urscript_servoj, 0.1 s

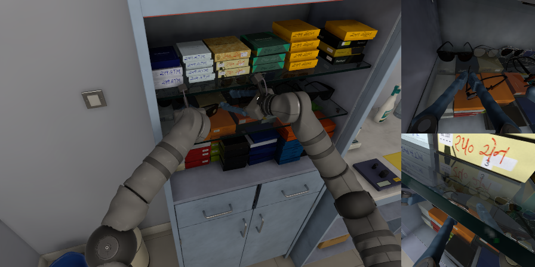R joints 92 13 -40 65 -150 78 145, 801 -39 91, 81 47 -34, 58 -73 36, 44. L joints 116 20 -95 65 -134 65 -147, 829 111 54, 91 -8 -42, -8 -100 0, 2. Camera 123 197 548, 74 -14 -65, -20 -98 -1
servoj([1.6007, 0.2224, -0.7038, 1.1367, -2.6119, 1.3635, 2.5271]) # right
rq_move(165) # right
servoj([2.0215, 0.3565, -1.6573, 1.1361, -2.3377, 1.1411, -2.5656]) # left
rq_move(252) # left

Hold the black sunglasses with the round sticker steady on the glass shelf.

servoj([2.0139, 0.3651, -1.6559, 1.1483, -2.3379, 1.1314, -2.5630]) # left
rq_move(255) # left
